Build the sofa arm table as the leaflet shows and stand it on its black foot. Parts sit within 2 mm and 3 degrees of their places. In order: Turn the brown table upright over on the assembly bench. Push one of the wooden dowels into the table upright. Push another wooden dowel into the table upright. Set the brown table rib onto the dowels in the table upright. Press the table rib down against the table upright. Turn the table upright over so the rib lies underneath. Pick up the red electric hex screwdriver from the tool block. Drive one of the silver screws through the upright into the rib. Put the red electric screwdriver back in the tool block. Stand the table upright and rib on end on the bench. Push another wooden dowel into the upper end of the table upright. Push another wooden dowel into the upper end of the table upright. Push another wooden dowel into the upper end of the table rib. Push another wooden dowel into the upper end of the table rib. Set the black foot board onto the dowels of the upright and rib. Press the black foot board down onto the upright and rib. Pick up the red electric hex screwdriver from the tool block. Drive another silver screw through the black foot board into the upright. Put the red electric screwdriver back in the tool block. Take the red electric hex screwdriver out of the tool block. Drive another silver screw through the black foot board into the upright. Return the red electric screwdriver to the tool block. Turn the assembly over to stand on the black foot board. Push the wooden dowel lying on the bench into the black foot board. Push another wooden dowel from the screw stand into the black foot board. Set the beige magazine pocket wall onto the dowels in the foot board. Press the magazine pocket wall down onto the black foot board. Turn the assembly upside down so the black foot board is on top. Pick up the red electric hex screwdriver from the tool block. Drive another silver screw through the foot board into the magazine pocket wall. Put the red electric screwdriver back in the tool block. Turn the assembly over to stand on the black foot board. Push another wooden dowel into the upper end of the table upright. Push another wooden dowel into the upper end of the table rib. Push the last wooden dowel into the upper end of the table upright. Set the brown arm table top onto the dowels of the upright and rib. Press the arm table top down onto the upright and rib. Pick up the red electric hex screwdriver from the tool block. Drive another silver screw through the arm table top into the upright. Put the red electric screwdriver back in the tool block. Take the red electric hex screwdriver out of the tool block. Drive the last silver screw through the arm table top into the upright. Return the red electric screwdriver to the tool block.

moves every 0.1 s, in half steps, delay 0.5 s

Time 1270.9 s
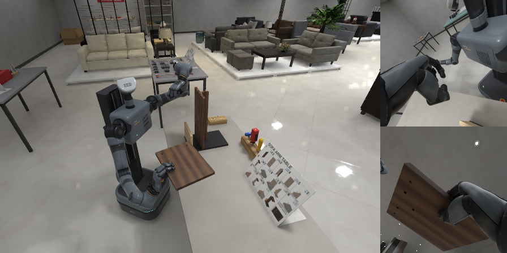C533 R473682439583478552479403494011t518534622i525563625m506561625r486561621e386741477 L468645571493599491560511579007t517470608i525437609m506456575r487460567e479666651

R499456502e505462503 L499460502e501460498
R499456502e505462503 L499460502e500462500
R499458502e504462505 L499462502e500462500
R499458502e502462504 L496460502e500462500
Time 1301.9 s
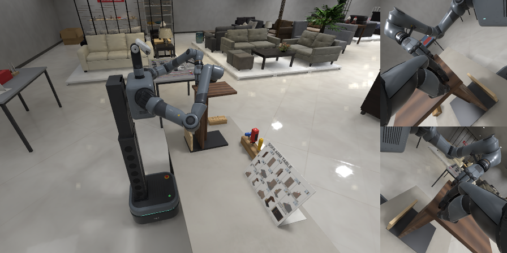C533 R522635569497599510459489591010t517533624i525560625m506560624r486561621e501641482 L511634614502599489493511599010t517466623i525440625m506440625r486440620e444628684

R498458501 L498458501t499491498
R500470500t500506499 L501470498
L501490498
R502500501 L500500500
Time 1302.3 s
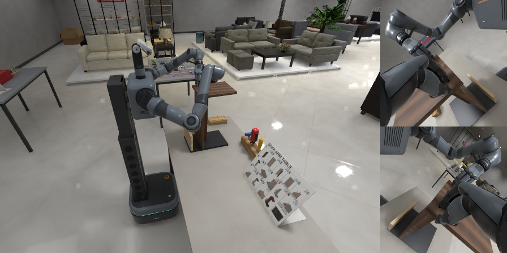C533 R522633569495599511459488591023t517521625i525560625m506560624r486561621e502640482 L511631614501599488492512599020t518476626i525440625m506440625r486440620e445627684

hold
hold
R498502499
hold
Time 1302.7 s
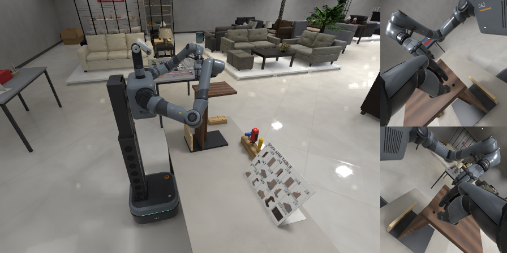C533 R522625569495599511459488591011t517532624i525560625m506560624r486561621e503636483 L510623614501599488492512599011t517468624i525440625m506440625r486440621e446624683

L501504498
hold
hold
hold
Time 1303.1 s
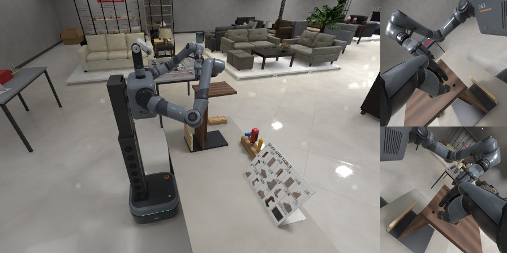C533 R522625569495599511459488590011t517533623i525560625m506560624r486561621e503636484 L510623614501599488492512599011t517467624i525440625m506440625r486440621e446624683

B500500504
B500500516
B500500533
R499500504500498500500 L496500505 B500500549
